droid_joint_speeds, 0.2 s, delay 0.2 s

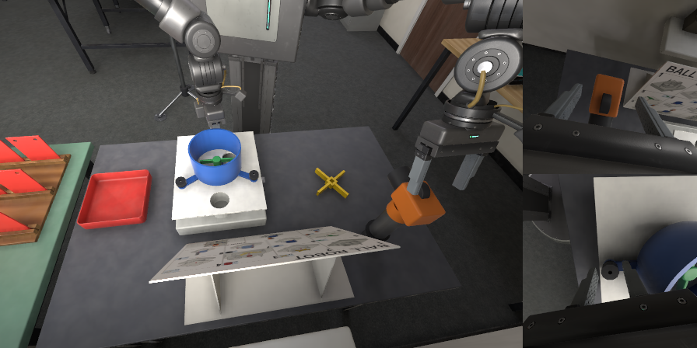R joints 115 -3 -124 121 -48 5 -92, 387 -38 128, 0 0 -100, 87 49 0, 40. L joints 125 52 -119 91 -75 2 -36, 610 471 305, 39 12 -91, 29 -96 0, 88. Torso joints 715. Base. Camera 907 162 667, -58 -5 -81, -15 99 5

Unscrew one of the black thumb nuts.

[-0.09, 0.05, 0.12, -0.02, -0.17, -0.01, 2.04, 0.63, 0.00, 0.01, 0.00, 0.01, 0.00, -0.01, 0.00, 0.20, 0.003, 0.000, 0.000, 0.00]
